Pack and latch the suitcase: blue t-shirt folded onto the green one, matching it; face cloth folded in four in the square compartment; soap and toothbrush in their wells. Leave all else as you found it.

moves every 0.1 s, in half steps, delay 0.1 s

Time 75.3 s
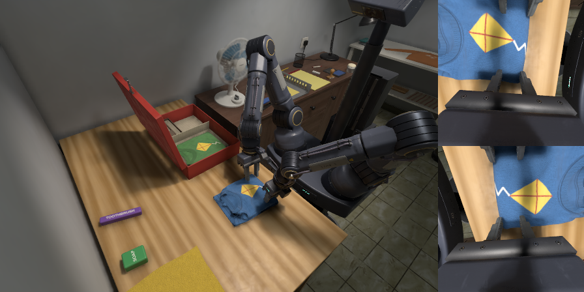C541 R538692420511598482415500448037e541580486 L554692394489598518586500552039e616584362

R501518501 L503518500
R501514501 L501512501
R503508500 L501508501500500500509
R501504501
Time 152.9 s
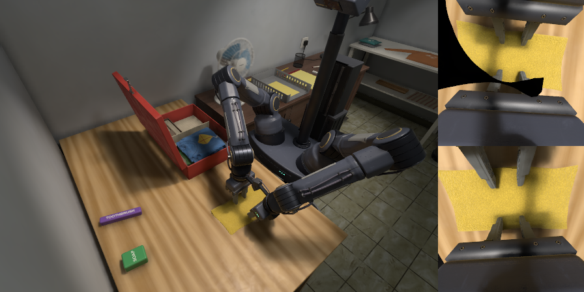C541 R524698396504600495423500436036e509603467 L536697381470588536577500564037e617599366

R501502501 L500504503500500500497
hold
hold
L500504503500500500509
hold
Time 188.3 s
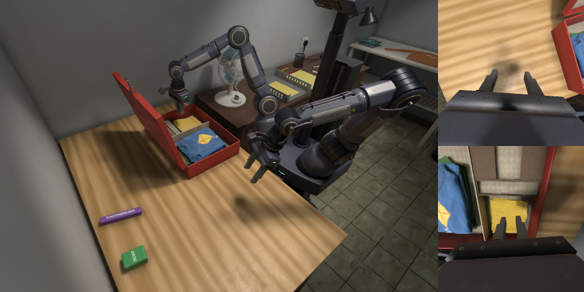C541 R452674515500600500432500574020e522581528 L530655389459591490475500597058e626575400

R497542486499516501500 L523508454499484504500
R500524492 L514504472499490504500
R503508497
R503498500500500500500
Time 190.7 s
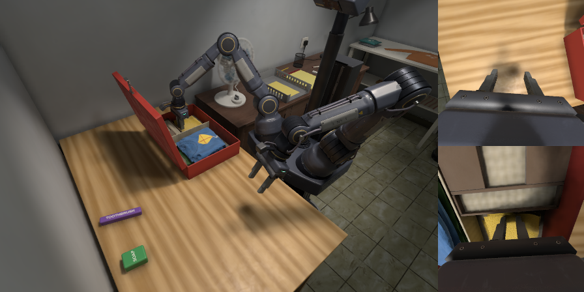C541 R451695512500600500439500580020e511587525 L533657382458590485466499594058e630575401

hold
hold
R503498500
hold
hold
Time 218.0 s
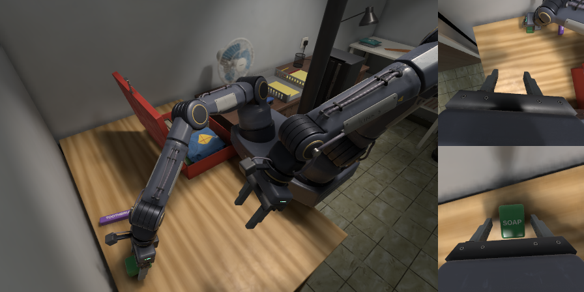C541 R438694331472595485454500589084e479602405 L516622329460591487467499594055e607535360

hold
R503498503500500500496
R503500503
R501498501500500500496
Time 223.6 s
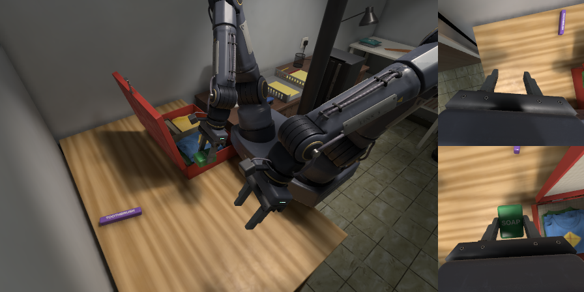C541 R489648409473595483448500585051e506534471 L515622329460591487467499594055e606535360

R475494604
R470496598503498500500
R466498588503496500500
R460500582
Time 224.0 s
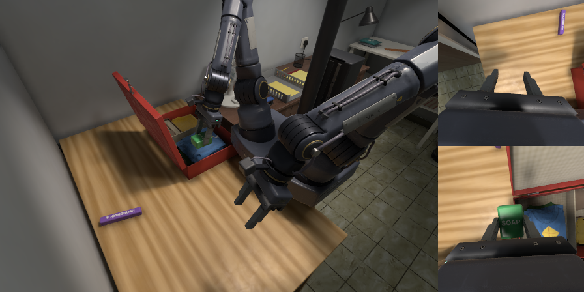C541 R484647432474595483446500584051e518534492 L515622330460591487467499594055e606535360

R453502581500498500500
R448504583501498501500
R446506580501496501500
R444506579501496501500
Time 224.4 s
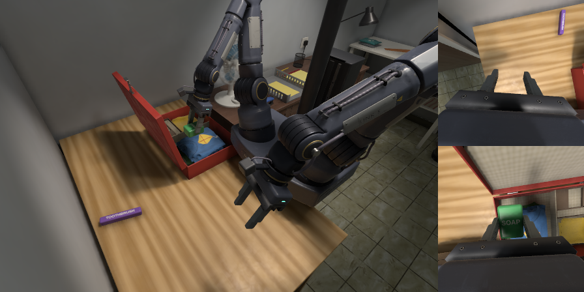C541 R474648449475595482444501583051e526535499 L515622330460591487467499594055e606535360

R441506576
R442508572501496501500
R444508568
R445508563
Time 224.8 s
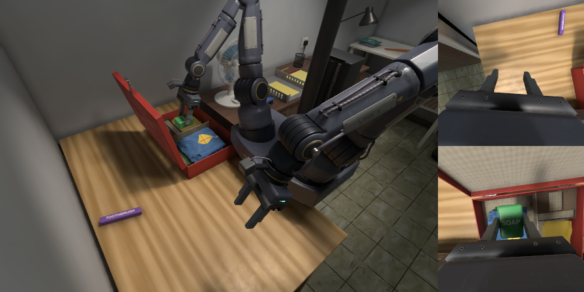C541 R462649465475595482442501582051e524535497 L515622330460591486467499594055e606535360

R446508559501498501500
R450510555
R451512553500498500500
R454514550500498500500
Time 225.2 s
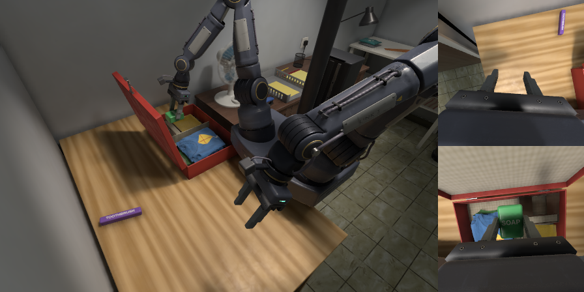C541 R450651477475595482441500581051e514534489 L515622330460591486467499594055e606535360

R455514546
R457514542
R459514541500498500500
R462514538
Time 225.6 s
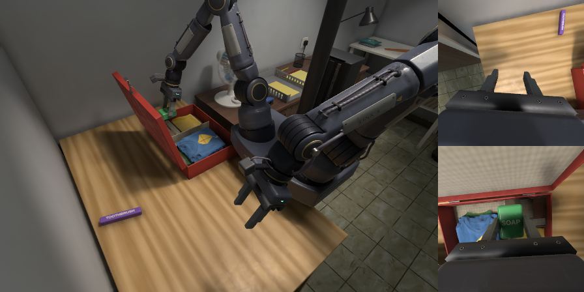C541 R440655487475595481441500580051e501537483 L515622330460591486467499594055e606535360

R465512533
R469510528
R482506519500500503500
R496500507
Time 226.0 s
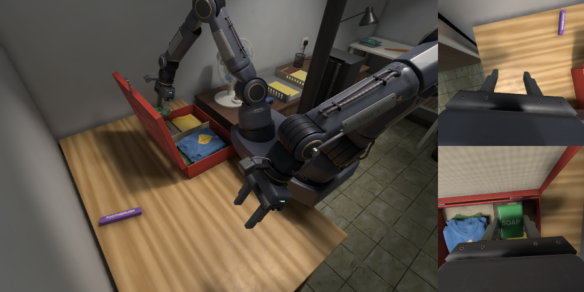C541 R432658495476595481440501580051e491542482 L515622330460591486467499594055e606535360

hold
hold
hold
hold
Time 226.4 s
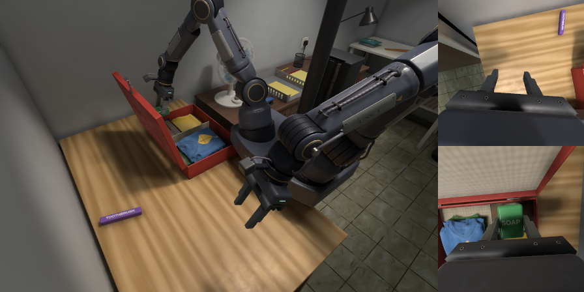C541 R431658495475595481440500580051e491543483 L515622330460591486467499594055e606535360

R503498500
R504498498
hold
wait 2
R500514500
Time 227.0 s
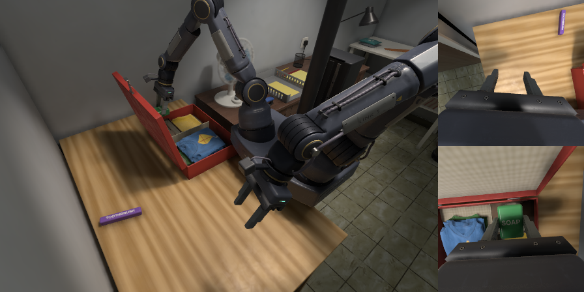C541 R431658495475595481440500580051e491543483 L515622330460591486467499594055e606535360

R499532501
R497546503
R497552503
R500554500
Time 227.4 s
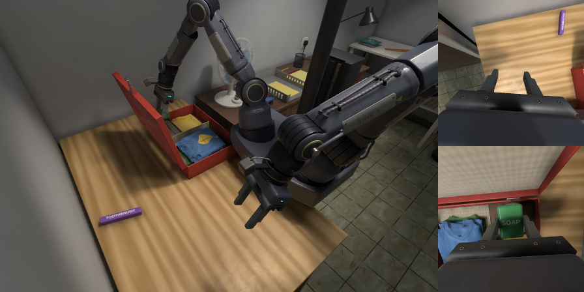C541 R431664495475595481440500580051e486546483 L515622330460591486467499594055e606535360

R500552500e461532505
R500548500
R501540499
R501520499
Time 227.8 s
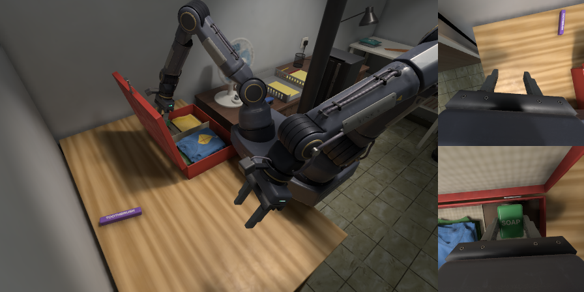C541 R430676495475595481440500580051e478553485 L515622330460591486467499594055e606534360

hold
hold
hold
R503502500
R503508500
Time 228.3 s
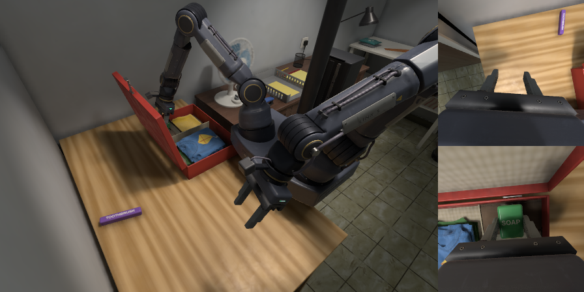C541 R430679495475595481440500580051e476554486 L515622330460591486467499594055e606535360

R500510500
R500510500
R500510500
R500508500
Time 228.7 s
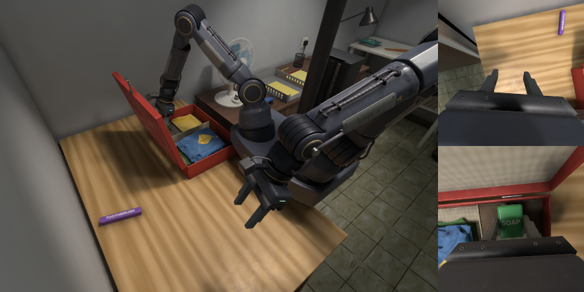C541 R430681495475595481440500580051e475556486 L515622330460591486467499594055e606535360

R500504500
hold
R503498500
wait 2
R500500500
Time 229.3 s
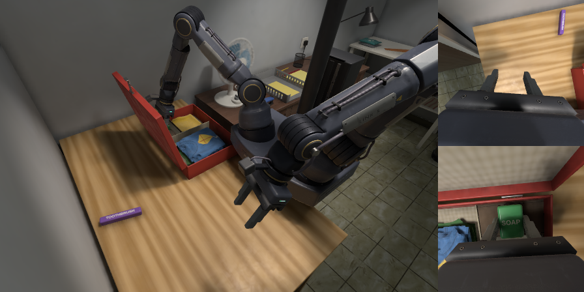C541 R429683495475595481440500580051e474557487 L515622330460591486467499594055e606535360

R499504499
R500508497
R501508499
R503506500
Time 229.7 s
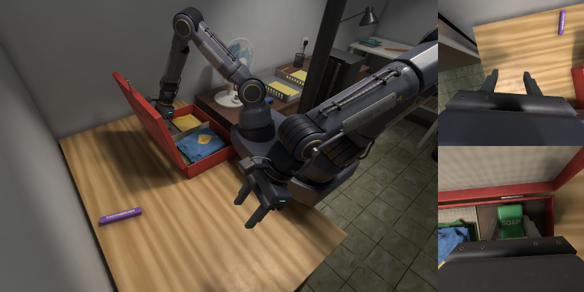C541 R429684495475595481440500580051e473558487 L515622330460591486467499594055e606535360

R501504501
R501506501
R501508501
R501510501
hold
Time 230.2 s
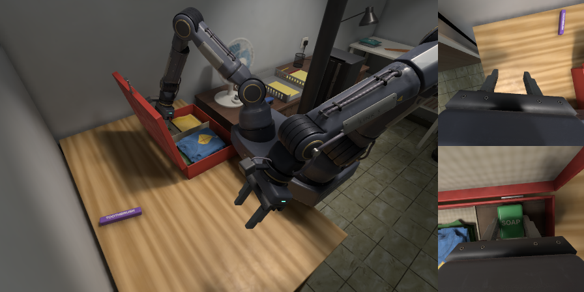C541 R429684495475595481440500580051e473559487 L516622329460591486467499594055e606534360

hold
R501504501501500499516
R501498501
hold
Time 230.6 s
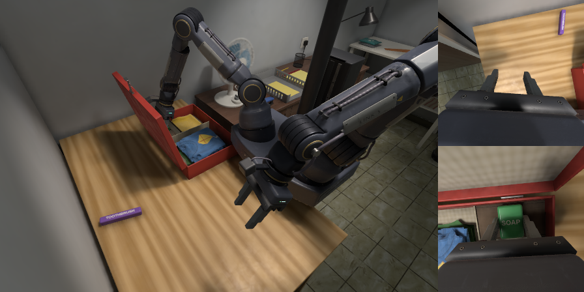C541 R429684495475595481440500580051e473559487 L516622329460591486467499594055e606535360

hold
hold
hold
hold
R504484498 L485508513
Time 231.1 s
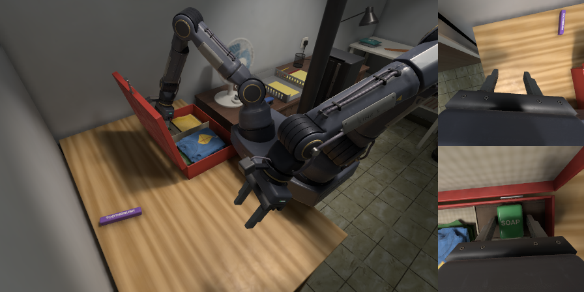C541 R429684495475595481440500580067e473558487 L515622330460591486467499594055e606535360

R506472500 L467516524
R506464503 L455520532
R506462505 L452522535
R506458505 L446526538
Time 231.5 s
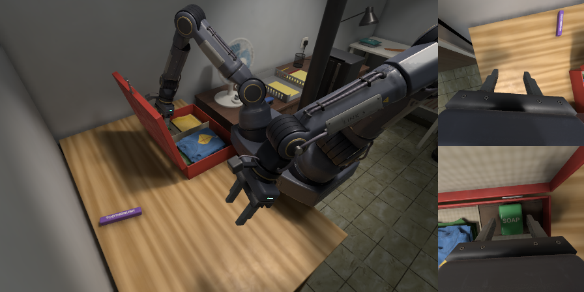C541 R430680495475595482440500580067e476555486 L509625334460591486467499594055e600535357

R509456508 L442528539499498501500
R509452514 L437532542
R508448518 L434534545
R509446522 L430538544500500503500
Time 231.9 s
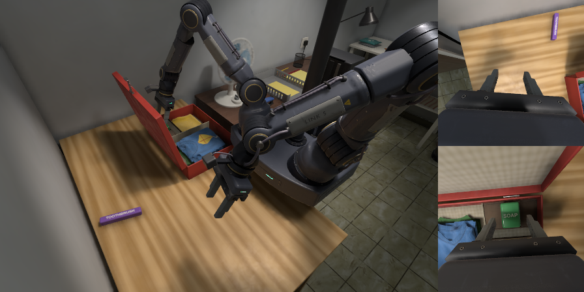C541 R431670497475595481440500580067e482549485 L496631342460591486466500594055e586537353

R511446526 L427542547500500503503
R511450529 L426542549
R511452532 L423544549499500501500
R511456535 L423548546
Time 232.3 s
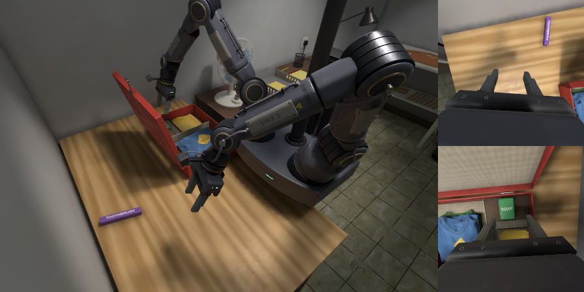C541 R432659502475595482440500580067e489544485 L480640352459590486466500594055e567541354

R513462536 L424548544
R513464539 L424550544500500503500
R510464542 L425550543499500504500
R509466546 L424552542
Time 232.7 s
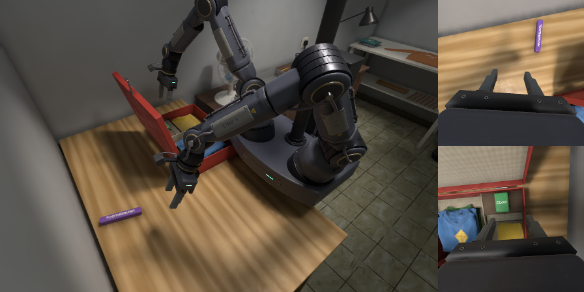C541 R434651510475595481440500580067e495541487 L463651362459590485466500594058e547549360

R508470548 L428550537
R508472548 L431552534500500503500
R508474551e489508503 L432550533e440566521
R506478549 L439546528e447566519
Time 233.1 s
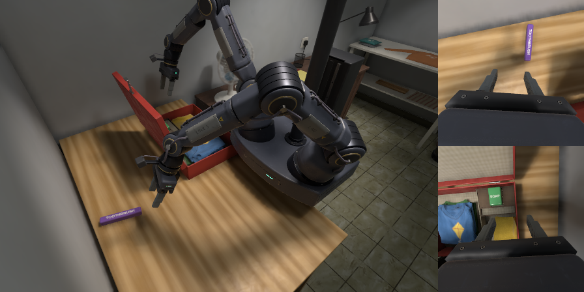C541 R436645520475595481440500580067e496541489 L446663371458589484466500594058e531561367

R506482546500500500503 L440546527500500503500e451568521
R506484544 L446544524
R506486544 L450540522499502504500
R505490539 L457534517
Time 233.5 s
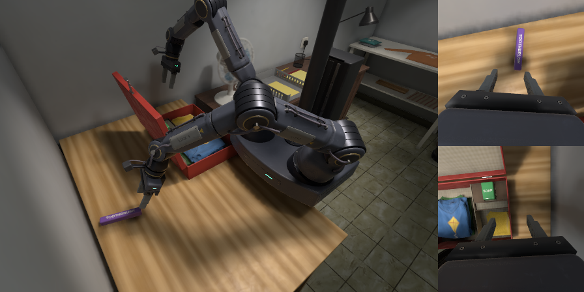C541 R436641531475595481440500580067e493543490 L433673377457589484466500594058e521575372

R504492534 L464530516
R504494520 L479518508
hold
L503498500
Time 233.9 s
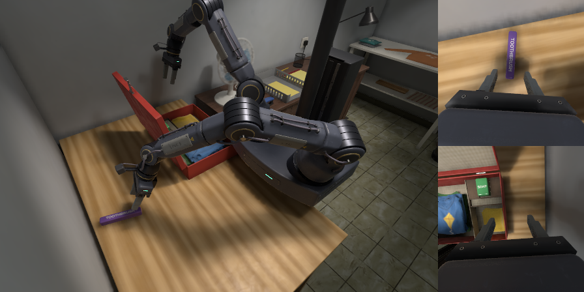C541 R437639538475595481440500580070e491545492 L425680380456588484466500594058e516585375

R503498500
hold
hold
L504498498
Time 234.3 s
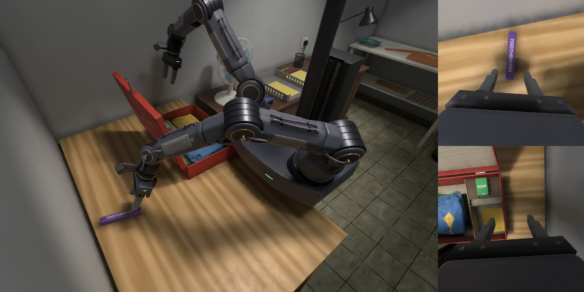C541 R437639538475595481440500580070e491545492 L425680380456588484466500594058e516586375

hold
L503498497
hold
hold
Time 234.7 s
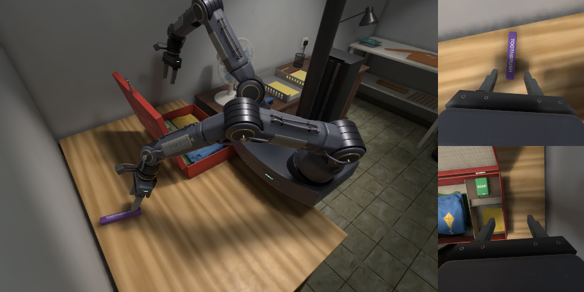C541 R437639538475595481440500580070e491545492 L425680379456588484466500594058e516585375

hold
L499508499
L496522496500498500495
L491532495
L491536495500500500491
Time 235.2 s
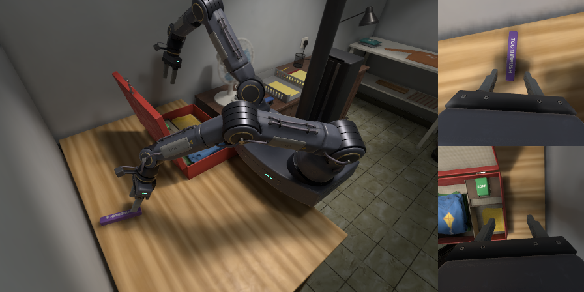C541 R437639538475595481440500580070e491545492 L424683379456588484466500594058e515588375

L493540496
L496540496500500500497
L497536497
L499528499
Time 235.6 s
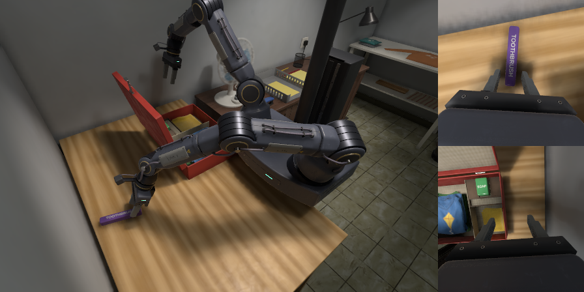C541 R437639538475595481440500580070e491545492 L422692378457589484466500594046e513596376

L501514499
hold
hold
hold
L501498501499500501496
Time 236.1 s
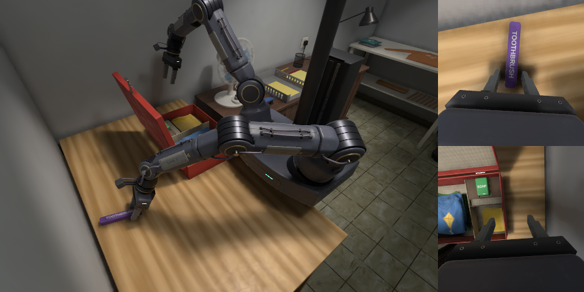C541 R437639538475595481440500580070e491545492 L422695378456589484466500594046e512599376

hold
L503498500
hold
L503498500501500501496
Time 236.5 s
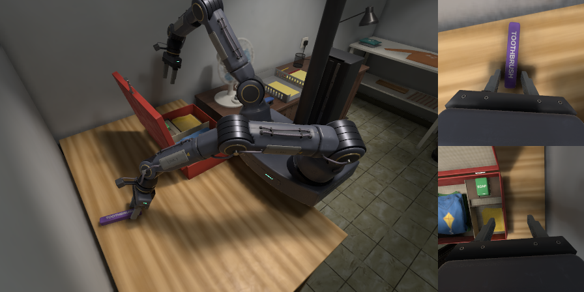C541 R437639538475595481440500580070e491545492 L422695378456588483466501594042e512599377

L503498500
L503498500500500500496
hold
L503498500500500500496
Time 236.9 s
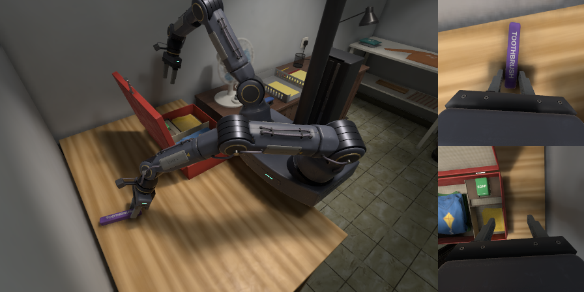C541 R437639538475595481440500580070e491545492 L422695378456588484466500594034e512599376

hold
L503498500500500500496
L503498500
L503498500500500500496
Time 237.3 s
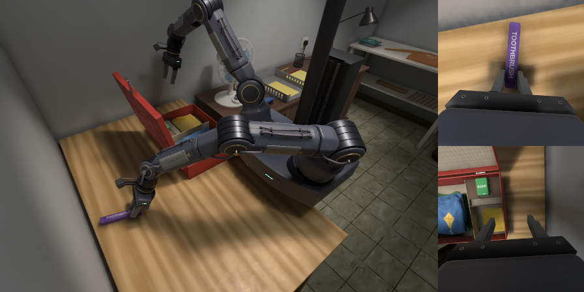C541 R437639538475595481440500580070e491545492 L422695378456588484466500594026e512599376

hold
L503498500500500500496
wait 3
L506476500
L510454498
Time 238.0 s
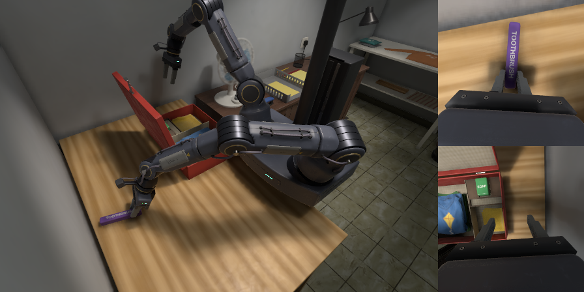C541 R437639538475595481440500580070e491545492 L422695378456588484466500594025e512599376

L515444498
L521450498
L525452496
L535454494
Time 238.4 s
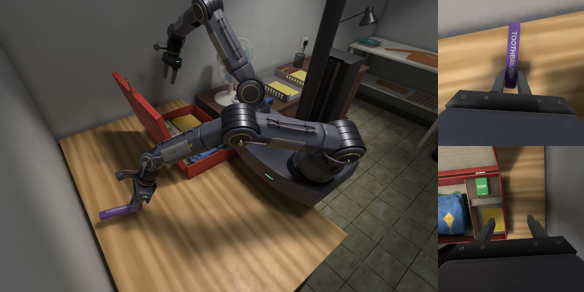C541 R437639538475595481440500580070e491545492 L425684378456588484466500594025e515590375

L546456491
L555456488e532436483
L564456486
L569458487
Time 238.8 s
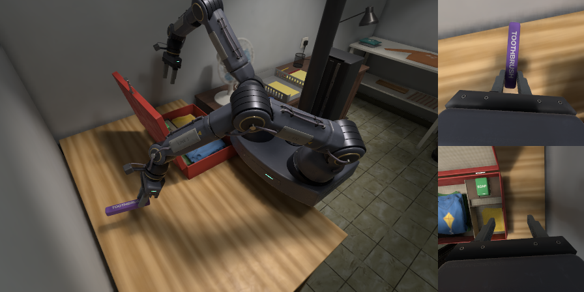C541 R437639538475595481440500580070e491545492 L435675376456588484466500594025e520576373

L575458490
L578458492
L576460499500504500500
L577458502500508500500
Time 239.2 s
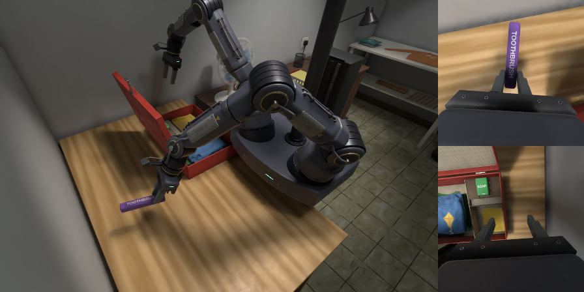C541 R437639538475595481440500580070e491545492 L450666374456588484466500594025e530561372

L582456508500510500500
L590454514501512499500
L596452523500512500500
L596454525500512500500
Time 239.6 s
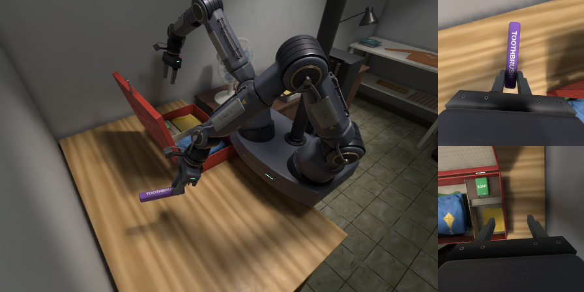C541 R437639538475595481440500580070e491545492 L468657376454588488474500597025e544548372

L598456532500514500500e583454495
L595462535499514499500
L588468540499514499500
L580474546501516499500
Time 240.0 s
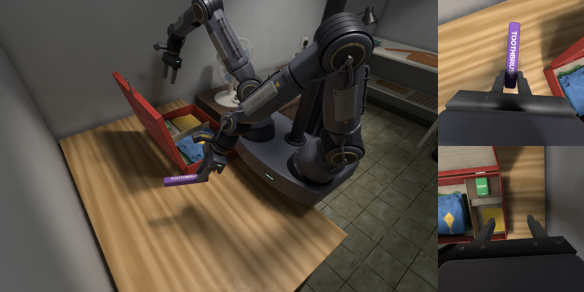C541 R437639538475595481440500580070e491545492 L487648383453588492483500599025e561537372

L565484551501518499500
L546494553500522500500
L535498562500528500500
L527500565500532500500
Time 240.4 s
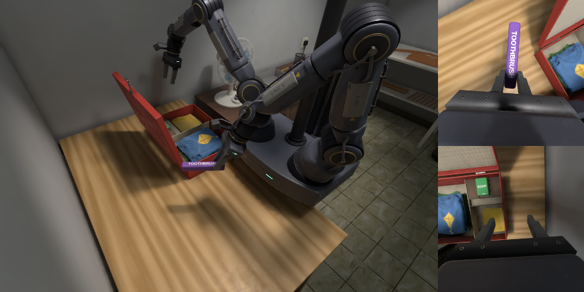C541 R437639538475595481440500580070e490545492 L500645395453588499498500600025e572533373

L519502569500534500500
L513502563500532500500
L508500542500520500500
hold
